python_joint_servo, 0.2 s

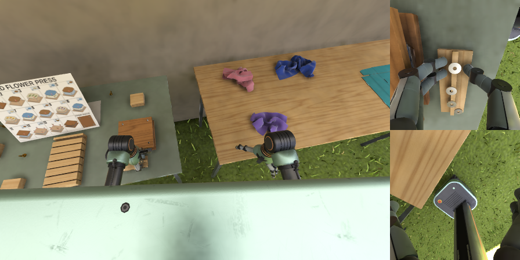R joints -21 14 121 13 -99 139, 300 -285 95, 0 -1 -100, -67 -74 1, 126, tips 0 -98 130, 12 96 133, -12 96 132. L joints -14 5 103 5 -89 10, 336 264 25, 0 0 -100, -99 -15 0, 26, tips 0 23 145, 12 -21 147, -12 -21 147. Torso joints 862. Base. Camera 114 -2 803, 45 -1 -89, -3 -100 0
right.servo_j([-0.373, 0.246, 2.109, 0.225, -1.722, 2.427])
right.gripper.move(0.126)
right.move_thumb(0.000, -0.098, 0.130)
right.move_index(0.012, 0.096, 0.133)
right.move_middle(-0.012, 0.096, 0.132)
left.servo_j([-0.251, 0.093, 1.803, 0.088, -1.548, 0.171])
left.gripper.move(0.026)
left.move_thumb(0.000, 0.023, 0.145)
left.move_index(0.012, -0.021, 0.147)
left.move_middle(-0.012, -0.021, 0.147)
torso.move(0.862)
base.move(0.000, 0.000, 0.000)

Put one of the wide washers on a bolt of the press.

right.servo_j([-0.371, 0.245, 2.108, 0.224, -1.724, 2.427])
right.move_index(0.012, 0.097, 0.132)
right.move_middle(-0.012, 0.097, 0.132)
left.servo_j([-0.251, 0.094, 1.796, 0.090, -1.540, 0.170])
left.gripper.move(0.027)
left.move_thumb(0.000, 0.022, 0.146)
left.move_index(0.012, -0.022, 0.147)
